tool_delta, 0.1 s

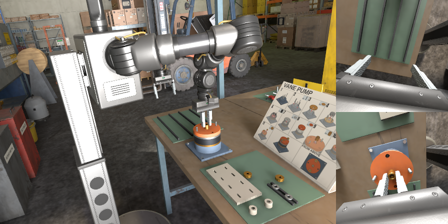R 128 447 950, -1 100 0, -93 -1 -36, 21. L -60 427 1392, 9 97 -23, -93 0 -37, 110. Base. Camera 575, -4 37 93, 99 11 0

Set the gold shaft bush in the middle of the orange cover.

R500500502501500500515 L500500500 B500500500
